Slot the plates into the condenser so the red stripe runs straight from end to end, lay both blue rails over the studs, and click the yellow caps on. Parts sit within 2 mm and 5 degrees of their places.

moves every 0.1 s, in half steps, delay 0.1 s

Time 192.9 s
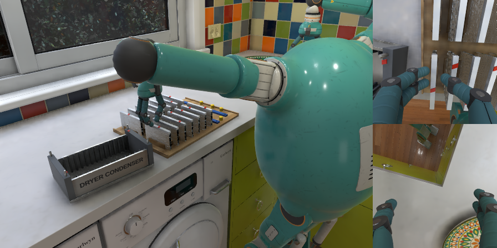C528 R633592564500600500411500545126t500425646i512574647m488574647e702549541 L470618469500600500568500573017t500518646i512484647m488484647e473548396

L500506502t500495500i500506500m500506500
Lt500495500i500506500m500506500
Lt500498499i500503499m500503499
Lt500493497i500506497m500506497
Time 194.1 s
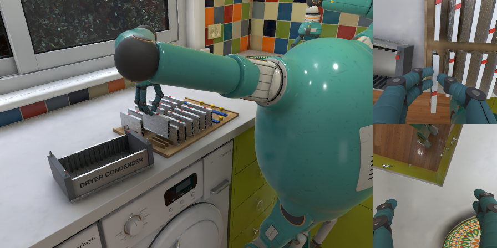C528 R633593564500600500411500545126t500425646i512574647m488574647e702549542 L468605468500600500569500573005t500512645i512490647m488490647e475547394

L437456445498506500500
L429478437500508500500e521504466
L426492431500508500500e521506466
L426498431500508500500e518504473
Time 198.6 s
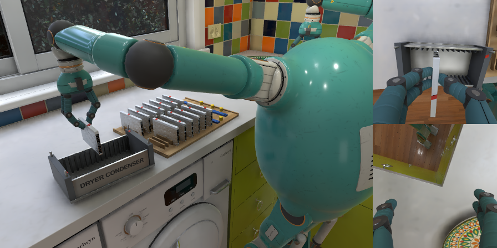C528 R633592564500600500411500545126t500425646i512574647m488574647e702549542 L427599429504600497579499562005t500512645i512490647m488490647e481547383

L497538503493500498500
L500528500498500499500
L500518500
L499512502t500487494i500511495m500511495
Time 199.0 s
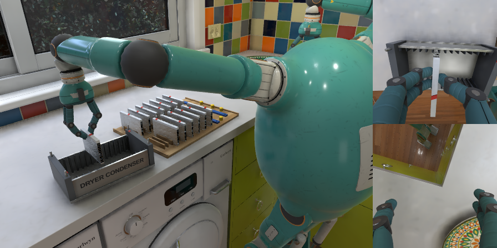C528 R633592564500600500411500545126t500425646i512574647m488574647e702549542 L426607430506600492578500562005t500512645i512490647m488490647e479547386

L497510505
L499510502502500501500
L503510497507500504500
L506512492510500506500
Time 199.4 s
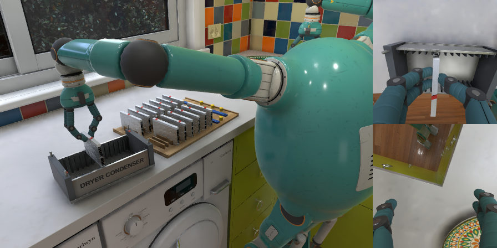C528 R633593564500600500411500545126t500425646i512574647m488574647e702549542 L426609430505600494578500562005t500512645i512490647m488490647e479548386

L506512492508500506500
L503508495505500503500
hold
hold
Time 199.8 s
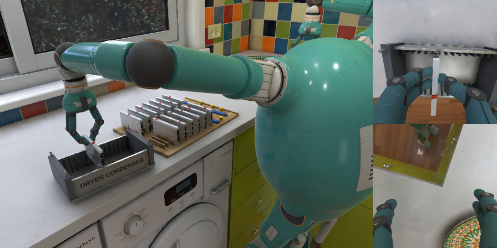C528 R633592564500600500411500545126t500425646i512574647m488574647e702549542 L427611429502600498578500562005t500512645i512490646m488490647e482547382

hold
L500508500
L500520502
L500528502
L500530502
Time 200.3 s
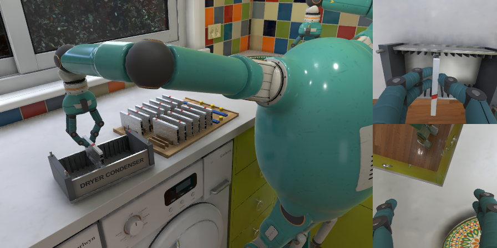C528 R633592564500600500411500545126t500425646i512574647m488574647e702549542 L427613429502600498578500562005t500512645i512490646m488490647e482547382

L500528500
L500524500498500500500t500490496i500508497m500508497
L499516502t500497499i500503499m500503499
L500510500t500501500i500499500m500499500
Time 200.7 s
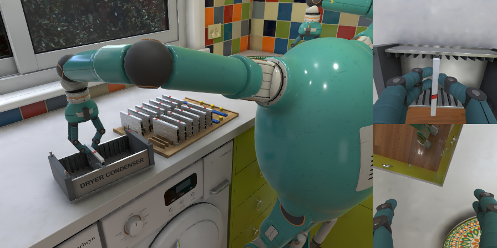C528 R633593564500600500411500545126t500425646i512574647m488574647e702549542 L427619429502600498578500562005t500512645i512490646m488490647e481547383

L500504500t500502500i500498500m500498500
Lt500503500i500497500m500497500
Li500497500m500497500
Li500497500m500497500
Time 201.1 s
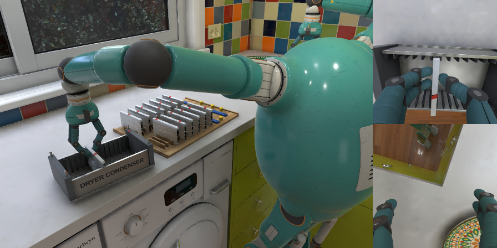C528 R633593564500600500411500545126t500425646i512574647m488574647e702549542 L427620430502600498578500562010t500515646i512488647m488488647e481547384

L500498500
L500490500
L500478500t500502500i500498500m500498500
L500460500502500501500i500498500m500498500
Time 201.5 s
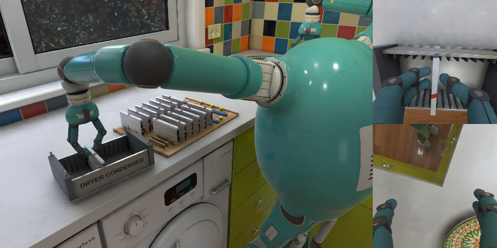C528 R633593564500600500411500545126t500425646i512574647m488574647e702549542 L427620430502600498578500562014t500516646i512485647m488485647e481547384

L501448506505500503500e507504488
L509460529503498503500
L515480554500496502500
L521492579500494500500
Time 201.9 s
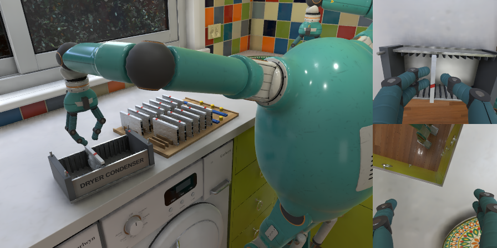C528 R633592564500600500411500545126t500425646i512574647m488574647e702549542 L427611432500600500578500563018t500518646i512483647m488483647e482548382

L525498597500494500500
L527500605500494500500
L527500605500492500500
L529500602502492500500
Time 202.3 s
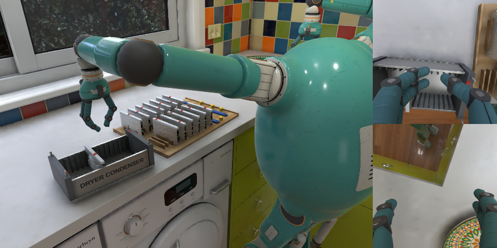C528 R633593564500600500411500545126t500425646i512574647m488574647e702549542 L432610452499600499575501566018t500518646i512483647m488483647e475548392

L529500604502494500500
L529500602500494500500
L526500601500492500500
L524500591500492500500
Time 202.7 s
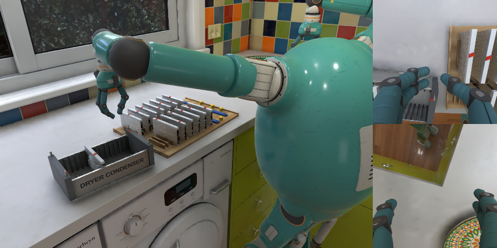C528 R633592564500600500411500545126t500425646i512574647m488574647e702549542 L439610474500600500572501570018t500518646i512483647m488483647e468549407

L521500579e487498565
L515500554502496500500
L510500533
L503500514
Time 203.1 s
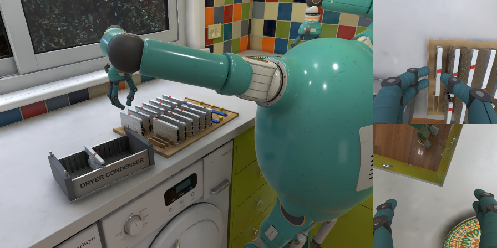C528 R633593564500600500411500545126t500425646i512574647m488574647e702550542 L443610491500600499568500573018t500518646i512483647m488483647e465550420

L501500504
hold
hold
L500512498
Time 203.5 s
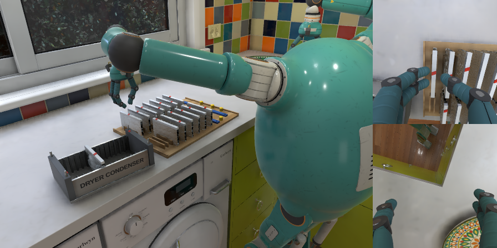C528 R633592564500600500411500545126t500425646i512574647m488574647e702549542 L443610493500600500568500573018t500518646i512483647m488483647e465550422

L498524499
L497532497
L498536499
L500536498
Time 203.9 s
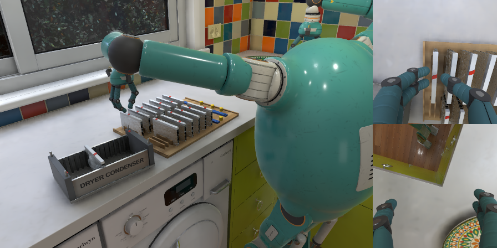C528 R633593564500600500411500545126t500425646i512574647m488574647e702549542 L443615492500600500568500573018t500518646i512483647m488483647e464551422

L500530500t500495500i500505500m500505500
L500520500t500494500i500506500m500506500
L500512502t500494500m500506500
L502506501t500494500i500506500m500506500
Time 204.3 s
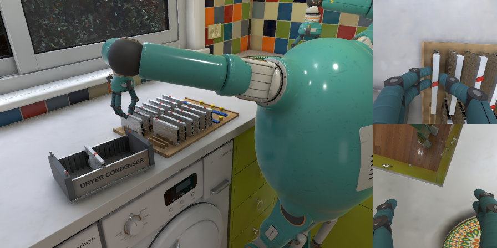C528 R633593564500600500411500545126t500425646i512574647m488574647e702549542 L443621492500600500568500573009t500514646i512487647m488487647e464553422

Lt500498499i500501499m500501499
Lt500494497i500504498m500505498
Lt500489495i500508496m500508496
Lt500486494i500511496m500511496
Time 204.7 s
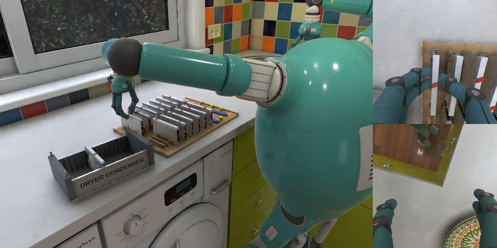C528 R633593564500600500411500545126t500425646i512574647m488574647e702549542 L443621493500600500568500573006t500512646i512489647m488489647e464553422

Lt500487494
L500492500m500511496
L500476500
L498452499
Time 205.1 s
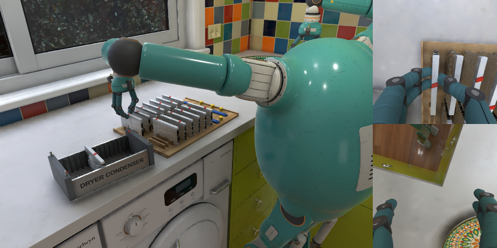C528 R633593564500600500411500545126t500425646i512574647m488574647e702549542 L443620492500600500568500573005t500511645i512489647m488489647e464553422

L499426496
L497414480500502500500
L495412454498504500500
L491430428498506500500
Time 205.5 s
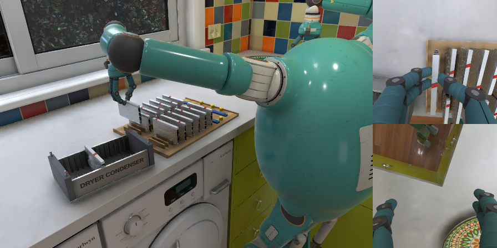C528 R633593564500600500411500545126t500425646i512574647m488574647e702549542 L443604489500600500569500573005t500511645i512489647m488489647e465550420

L490456406500508500500
L487480394500508500500
L488494390500508500500
L488498390500508498500
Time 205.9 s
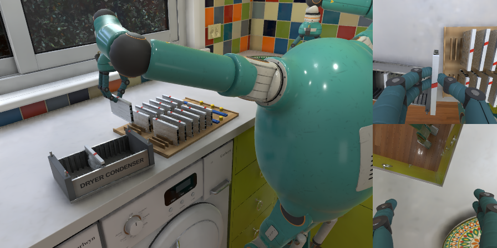C528 R633593564500600500411500545126t500425646i512574647m488574647e702549542 L440596469499600500573500569005t500511645i512489647m488489647e470547404

L488500390498510499500
L487500396498510500500
L490500406500508500500e537506442
L492500426
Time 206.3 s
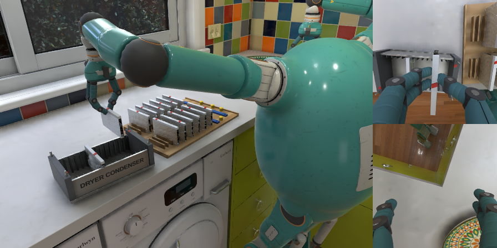C528 R633593564500600500411500545126t500425646i512574647m488574647e702549542 L438596445499600500577500563005t500511645i512489647m488489647e479547387

L495500452500502500500
L496502474498502500500
hold
hold
